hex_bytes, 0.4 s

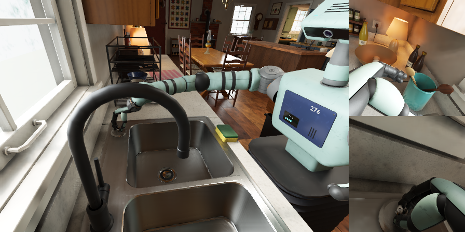R -226 418 604, -14 94 -31, -90 0 43, 13, tips 13 26 104, 20 54 106, 5 51 106. L 167 132 47, -88 46 -14, -22 -11 97, 81, tips 13 10 103, 18 -89 104, 3 -89 105. Camera 1355, 2 50 87, 100 -4 0

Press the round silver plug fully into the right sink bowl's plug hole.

88A768644800800800FFF800800800800800800800800800800800800800800800000800800800800800800800800800
